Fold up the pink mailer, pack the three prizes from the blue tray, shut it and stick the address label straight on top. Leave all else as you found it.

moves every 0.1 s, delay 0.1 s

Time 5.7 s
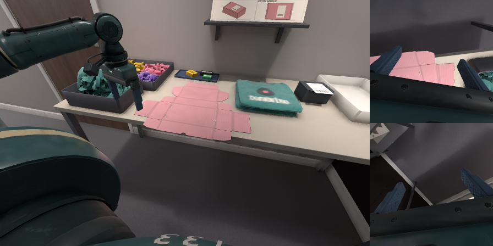C539 R615550259499600500418500558110e615506184 L449564361500600500419500559110e393521313 E535539

hold
R500498500 L500498500
R500493500e500493500 L500493500e500493500
R500486500e500485500 L500486500e500486500
R500480500e500480500 L500480500e500480500
R500475500e500478501 L500475500e501476500
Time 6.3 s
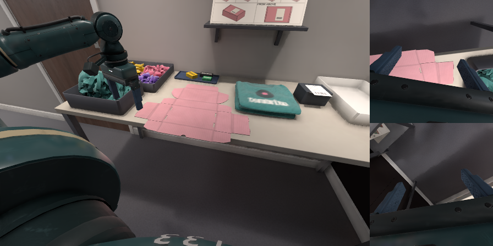C539 R615549259499600500419500558110e615505184 L449564361500600500419500559110e393521313 E535539

R500474500e500477501 L500474500e501475500
R500475500e500477500 L500475500e500476500
R500478500e500477500 L500478500e500478500
R500478500e500478500 L500478500e500478500
R500479500e500478500 L500479500e500479500
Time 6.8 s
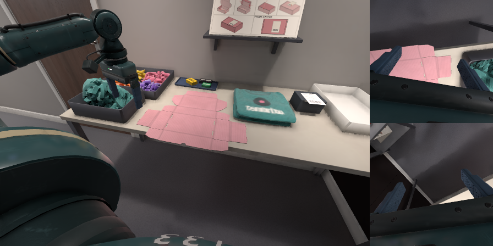C539 R615548259499600500419500558110e615505184 L449563361500600500419500559110e393520313 E535539

R500479500e500478500 L500479500e500478500
R500478500e500479500 L500479500e500478500
R500479500e500479500 L500479500e500479500
R500480500e500479500 L500479500e500480500
R500482500e500480500 L500482500e500481500
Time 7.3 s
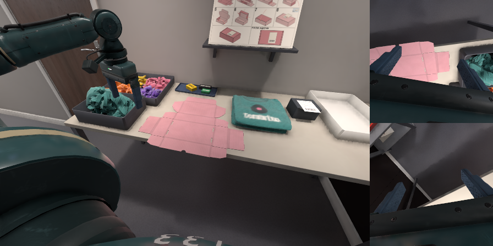C539 R615548259499600500419500558110e615505184 L449563361500600500419500559110e393520313 E535539

R500487500e501483499 L500487500e499484500
R500495500 L500495500
R500499500
hold
hold
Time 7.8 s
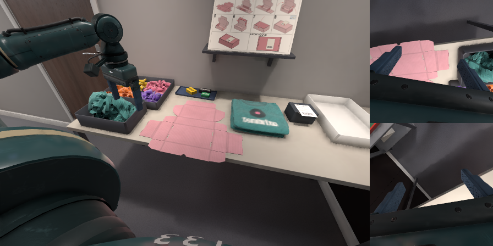C539 R615550258499600500419499558110e615506184 L449564361500600500419500559110e392521313 E535539

hold
hold
B503503504
B509508511
B515515519
B521521527
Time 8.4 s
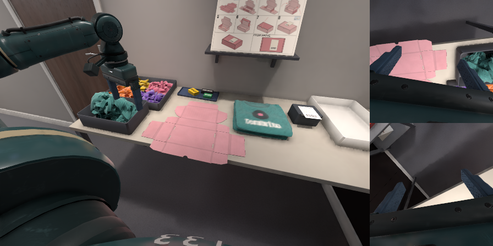C538 R615550259499600500419499558110e615506184 L449564361500600500419499559110e392521313 E535539

B526526533
B530531539
B533534543
B535536546
B535537546
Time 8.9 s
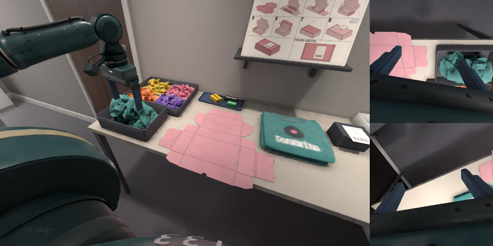C539 R615550259499600500418500558110e615506184 L449564361500600500419500559110e392521313 E535539

B534536546
B533534543
B530530539
B526526533
B520521527
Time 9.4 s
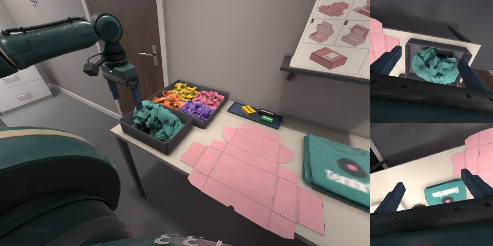C539 R615550258499600500419500558110e615506183 L449564361500600500419500559110e392521313 E535539

B515515520
B509508512
hold
hold
hold
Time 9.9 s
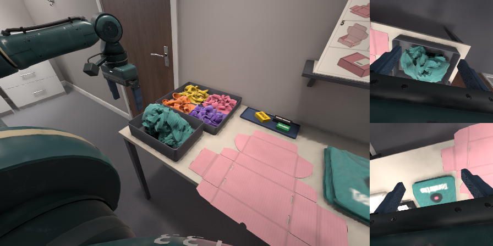C539 R615550259499600500419500558110e615506184 L449564361500600500419500559110e392521313 E535539

hold
hold
hold
hold
E495502
E473510
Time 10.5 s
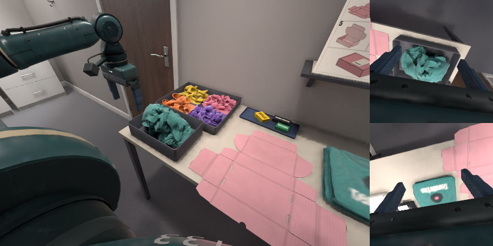C539 R615550259499600500418500558110e615506184 L449564361500600500419500559110e392521313 E535539

E441521
E410533
E393539
E394539
E415531
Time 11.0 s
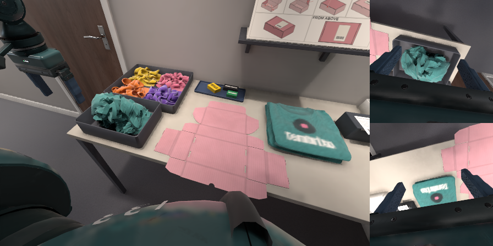C548 R592547309499600500402500518110e623503241 L398561331500600500402500519110e367518263 E510548

E449519
hold
hold
hold
hold
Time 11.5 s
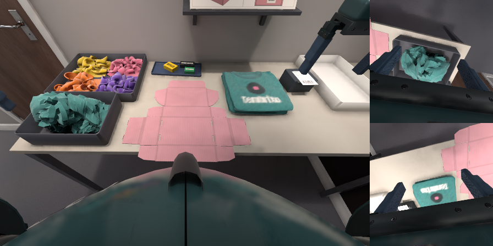C552 R577545325500600500400500500110e620502264 L382560313500600500400500501110e363517241 E500552

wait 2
R491513506496514509485 L524508505505513491485e498509498
R482526511492527517470 L547515510510526481470e496521498
R479531514490532519500e503518511 L557515512513528476500e497516497
R480528514490533518468e504521509 L560512512516524474465
R481526514489534518500 L560506513518519471500
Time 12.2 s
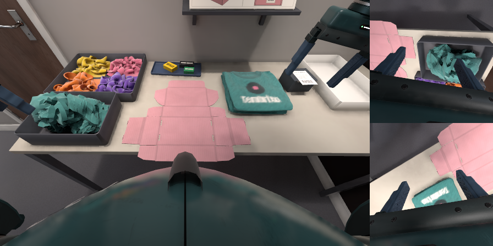C552 R569556330476597493410480538083e621508269 L401566316529595510409524535087e362522239 E500552

R481525515488534518471 L559501516520514468468
R481524517487534517500 L553497523519505465500
R482523517486534516474 L546496530516497464471
R483521518485533516500 L538499538507490465500
R484521520485533516477 L532506543497487466474
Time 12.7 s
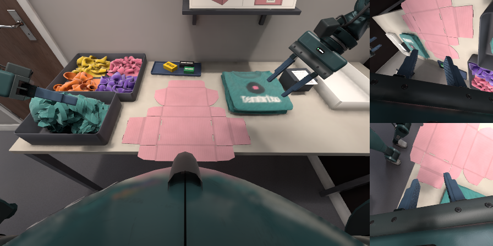C552 R560569339444583497460475588038e621516272 L430565328578555529440555558042e362531243 E500552

R485520521485533515500 L531514542487490472500
R486519521484533515481 L533520538480495480479
R487518522484533516500 L538524531475500488500
R488517523484533516489 L541526525472504495488e527532553
R489516523484533515500 L541528518470508505500e530515557
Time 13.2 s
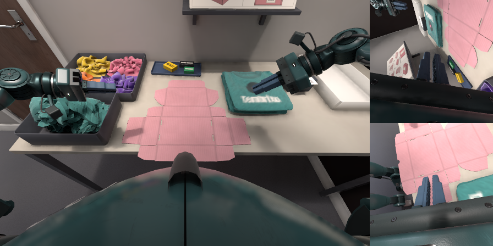C552 R552580350426565516523502597000e622523275 L449575347591532525462588527000e371557267 E500552

R490516523484533515500 L537530513469510514500e534503559
R491515523485533516500 L525530507471508523500
R492514522485534516500 L513529503475506531500
R493512521485534515500 L499527502482504536500
R494511521485534515500 L488525503489502538500
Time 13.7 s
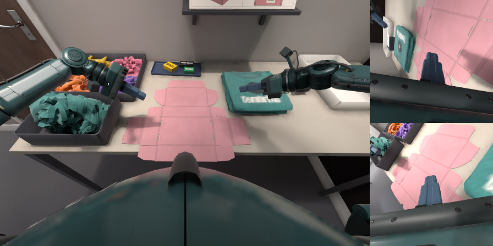C552 R547588362429553546569541560000e620527278 L463591352572568488431572490000e389553294 E500552

R495511519485534515500 L478524504496501539500
R497510516485534514500 L472522506503502540500e516477518
R499508514486534513500 L471519510512505536500
R502508512486534513500 L474518514518509530500
R504507509485534513500e489498513 L485527518513507518500
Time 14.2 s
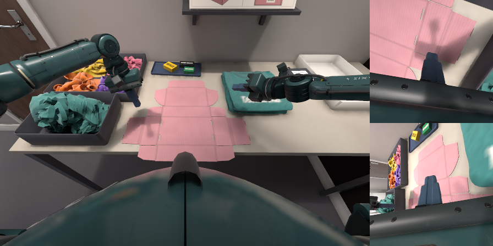C552 R546594371453553571572569496000e614523286 L450603356511599492401511496000e396543302 E500552

R505506506485535513500e494508509 L496538522
R507508503485535513500e495511508 L500544523
R509508500485535513500 L501541522
R509507498485534513500 L501526513501500500500
R508506496486534513500
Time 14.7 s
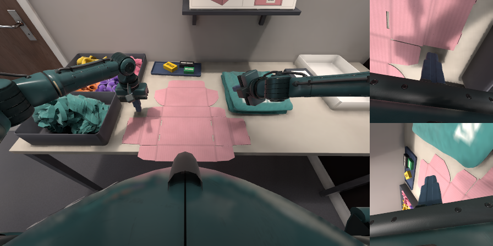C552 R550598373487566574531573440000e609526292 L448622367500600499400500501000e407551307 E500552

R507505494486534514500 L500500500
R506506493486535515500 L500500500
R505506492487535515500e487500511
R503506490487534515500
R502505489487534514500
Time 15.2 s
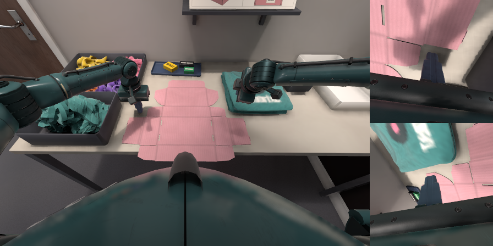C552 R553601369510583555466555423000e603526297 L448623367500600500400500501000e406551307 E500552

R499505488487534514500
R497506488487534514500
R495505488487534514500e491503507
R494503487487534514500
R492502487486534514500
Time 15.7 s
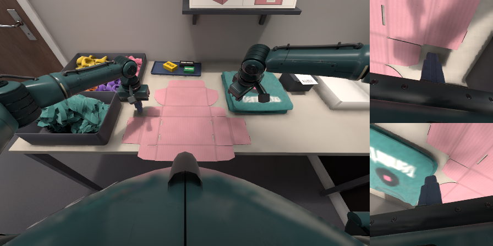C552 R552603362513596525414523454000e599529301 L448623367500600500400500501000e406551307 E500552

R491502487485535513500
R490504491486532512500
R493519503491520508500
R497535517e481516511
R499544523e475521514
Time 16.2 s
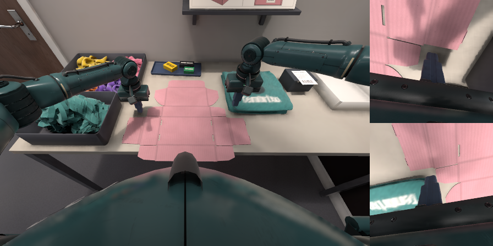C552 R547609359500600500400500501000e593536305 L448623367500600500400500501000e406551307 E500552

R499541523
R500526514
hold
hold
hold
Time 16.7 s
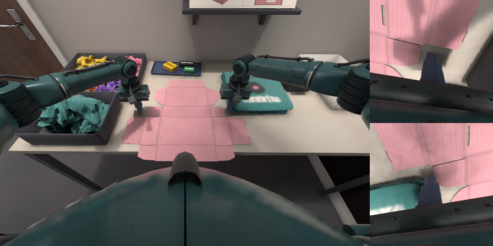C552 R547623367499600499400499501000e587542308 L448623367500600500400500501000e406551307 E500552

R504513497 L505510501
R507523495 L508519502
R506522496 L507518501
R501511499 L502511501
R500507500 L500507500
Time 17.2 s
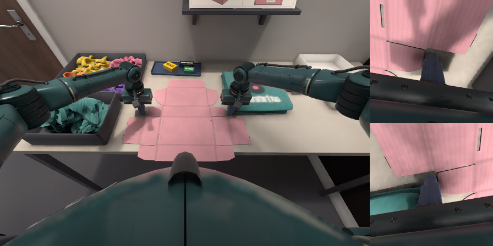C552 R549630365500600500400500500000e587546307 L451629368500600500400500501000e410555307 E500552

R500506500 L500505500
L500505500
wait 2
R499504500 L501503500
R499502500 L502501500
R496502500 L504501500
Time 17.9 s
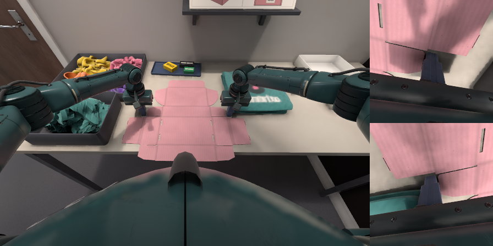C551 R549631365500600500400500500000e587547307 L451629368500600500400500501000e410555308 E500552

R494501500 L507500500
R493496500 L506495500
R495490500 L503489500e498492501
R495484500 L504485500e498489502
R494483500 L506484500
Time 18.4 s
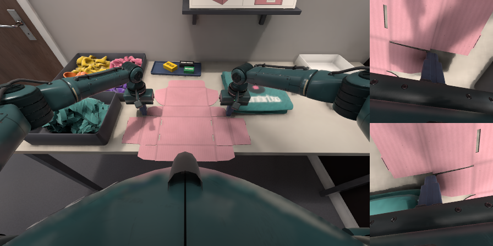C552 R548628365501600500400501501000e587545307 L452627368499600500400499501000e410553308 E500552

R492485500 L507484500
R492487500 L507487500
R499495500 L499496500
R507507500 L491507500
R510519500e501506499 L489519500
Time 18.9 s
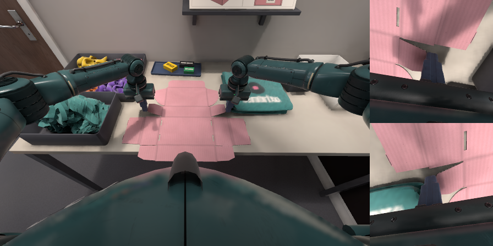C552 R547623365500600500400500500000e588544307 L453622368500600500400500501000e409551308 E500552

R507524501 L493524500
R499516501 L502517500
R492505500 L508504500
R491494500 L509494500
R492488500 L507488500
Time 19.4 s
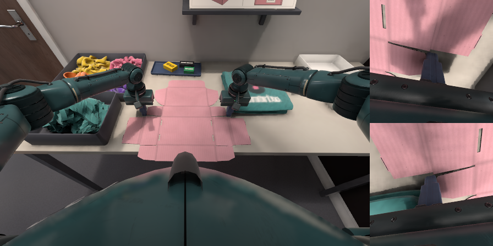C552 R548631365500600500400500500000e586546307 L452629368500600500400500501000e411554308 E500552

R489484500 L511484500
R486484499 L514484500
R482484499500500504500 L519485500500500496500
R477486499500499508500 L523486499500501492500
R474490499500499512500 L527489499500501487500
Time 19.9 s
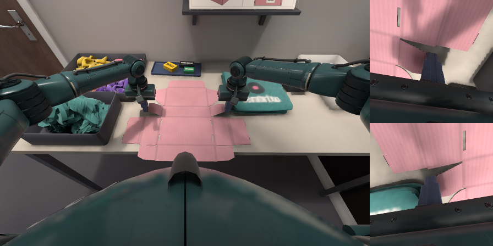C551 R544622366500600500400500501000e586542308 L455621368500600501400500500000e411551309 E500552

R472494499499499515500 L528494500499501484500
R477495500500500516500 L523496501499500484500e497505497
R478496500501500515500 L522497500500500485500e498504498
R479501500500500512500 L522501500501500488500
R479506501500500510500 L522506500500500490500
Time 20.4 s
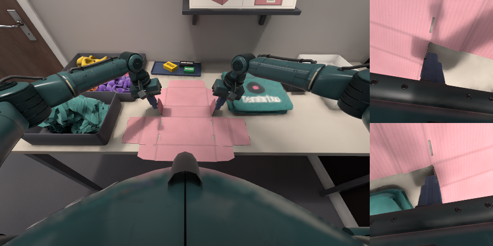C552 R530618365473596500404473501000e588546306 L469617368528596500404528501000e410554308 E500552

R480511501500500506500 L520511500500500494500
R482514500e487506505 L518514500500500499500
R485516500500500496500 L515516500500500504500
R488516500500500492500 L511517500500500508500
R492515500500500489500 L507515500500500511500
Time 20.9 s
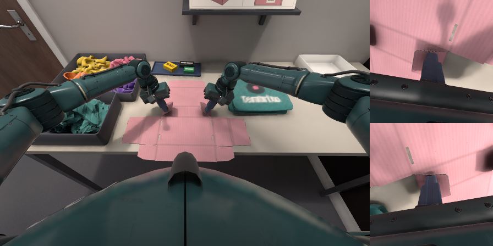C552 R521625365470595500405470501000e580549309 L479624368530595500405530501000e418558309 E500552

R496512500500500488500 L504511500500500512500
R498506500500500492500 L502506500500500508500
R500501500 L500501500
R503492500500500502500 L497492500500500498500
R508483500500500503500 L492483500500500497500
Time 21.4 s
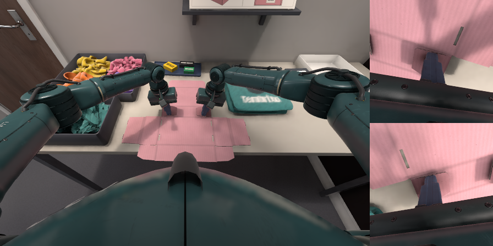C552 R519628365482598500402482501000e575549311 L480627367517598500402517501000e423557311 E500552

R515478500500500499500 L485478500500500501500
R520478500500500493500 L480478500500500507500
R526483500500500488500 L474483500500500512500
R532488499500500485500e504481501 L468488499500500515500e493482502
R538495493500500489500e514486497 L462495493500500511500
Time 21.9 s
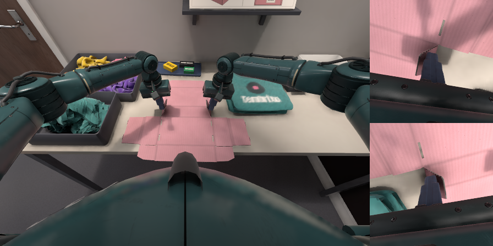C552 R530618365493600500400493501000e581540310 L470617367507600500400507501000e417549311 E500552

R542501488e530493488 L457500488
R543505482e538498482 L457504482
R542506478e538498479 L459506477
R537507474 L463507473
R535509469 L465509470
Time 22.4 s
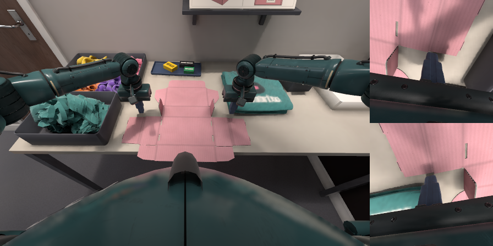C552 R552620356500600501400500501000e600539300 L447619359500600501400500501000e396548302 E500552

R533510468 L467511468
R530510470 L470510469
R519506480 L481506480
R506502493
hold
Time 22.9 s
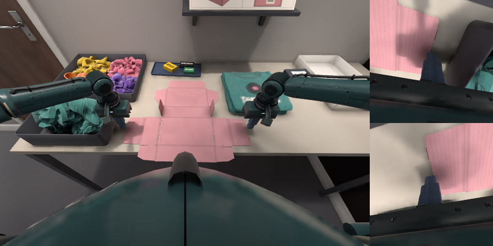C551 R566624343500600501400500501000e611539290 L433623346500600501400500501000e384549291 E500552

hold
R504512498 L496512501
R507523497 L492522502
R505521498 L494521501
R500512500 L499511501
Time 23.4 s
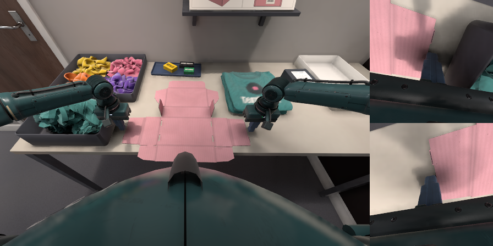C552 R568630342500600500400500500000e611542290 L431629346500600500400500501000e385551291 E500552

R496504500 L503505500
R494501500e496499505 L506500500
R494495500e498494504 L506494500
R495486500500501501500e502493499 L504485500500501500500
R494476500500501501500e503491498 L506475500
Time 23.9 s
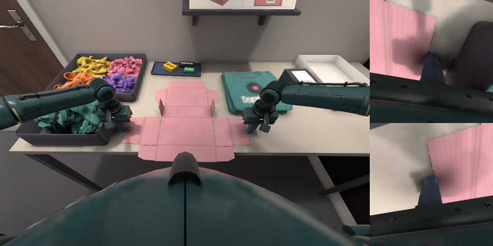C552 R567629342501600500400501501000e611540290 L432628346499600500400499501000e385550291 E500552

R492471500e503488498 L509471500
R488470500e501488500 L512470500
R484469500e499487502 L515469500
R482471500 L518471500
R481475500 L519475500
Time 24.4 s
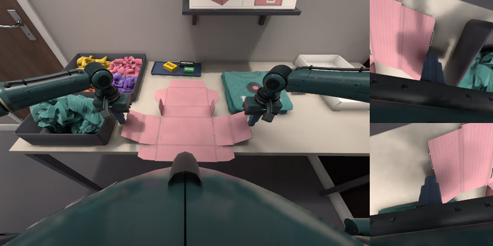C552 R562614342501600500400501502000e611534291 L437613346499600500400499502000e385545293 E500552

R487484500 L513484500
R494494500 L506495500
R504507500 L496507500
R513518500 L486518500e495504494
R517525500 L483526500e494504493
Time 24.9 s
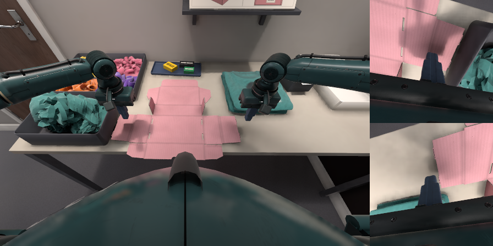C552 R559611342500600500400500501000e611534291 L440610346500600500400500502000e386545293 E500552

R516528501 L484529500
R513529500 L487528500
R509523497 L491522497
R499506482 L500506483
R488491466 L511492466
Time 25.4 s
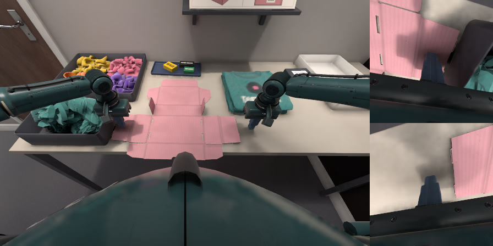C552 R566624340500600500400500501000e613539288 L433623344500600500400500502000e383548290 E500552

R478491459e507494492 L522491459500500500500
R471500460e500498500 L528500459
R467506461e496503505 L532506461
R469506464e494506507 L530505464
R481503476e495505505 L519503476
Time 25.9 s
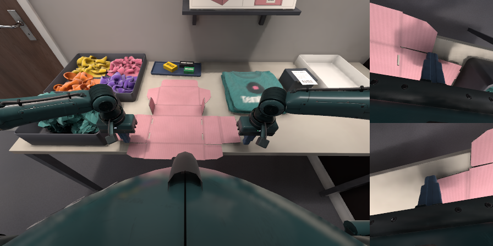C552 R552623320500600501400500501000e613538288 L446621323500600500400500502000e382550288 E500552

R494501492e498501502
R499500500499500501500
hold
L500499500
R498500501 L498499501
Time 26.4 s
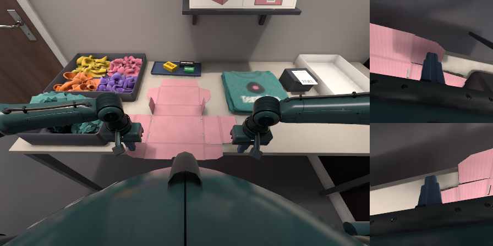C552 R549623316500600500400500502000e613539288 L449622319500600500400500502000e382550288 E500552

R484500503 L485499503
R471501504 L473501506
R473512504 L475513505
R482523503 L484523503
R492521502 L494520501
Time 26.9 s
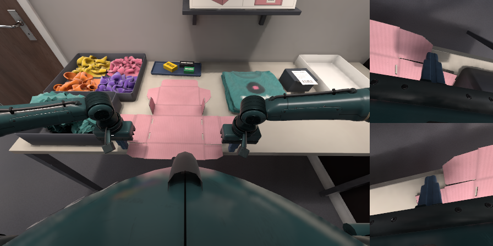C552 R539626318500600500400500502000e604543296 L441625321500600500400500502000e379550283 E500552

R497511500 L500511501
R496504500 L504505500
R494503500 L506501500
R493498500 L506496500
R494492499500500501500 L504490500e500495502
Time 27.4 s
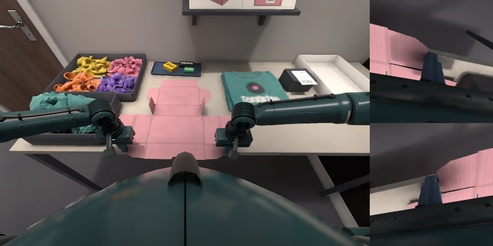C552 R537630318501600500400501502000e602544298 L440629322499600500400499502000e379552284 E500552

R494486499 L505485500e499491502
R493483500 L507484499
R493484500 L508485499
R493486500 L507487499
R500496500e502496499 L500496500
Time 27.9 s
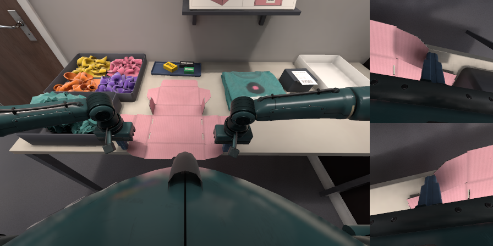C552 R535623318501600500400501502000e602541298 L442622322499600500400499502000e379548285 E500552

R508507500e505499496 L492507500
R510518500 L490519500
R507524500 L494524500
R499517500 L502517500
R492504500 L508504500
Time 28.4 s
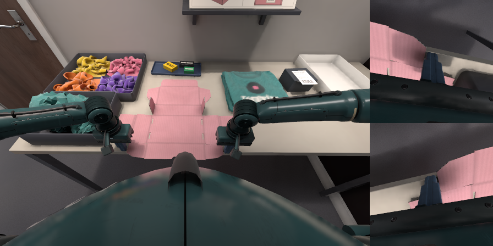C552 R538630318500600500400500502000e603544297 L439629322500600500400500502000e379551284 E500552

R489496500 L508494500
R491489500 L507488501
R489484500 L510485500
R486483500500500502500 L514484499
R482484500500500505500 L518485499500500496500
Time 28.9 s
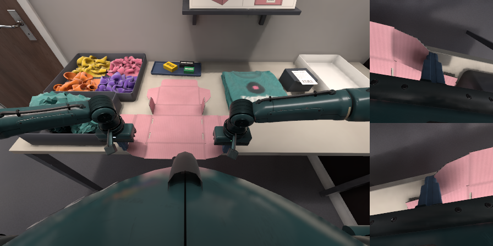C552 R535626318501600500400501502000e601543299 L442625322499600500400499502000e379550285 E500552

R478486500500500508500 L521487499500500492500
R475488500500500512500 L525489500500501487500
R472492501500499516500e505502496 L527493500500501484500e497498497
R476495501501500516500e507504494 L523495500500500485500e497499496
R478497500501500515500e505505495 L522496500500499486500
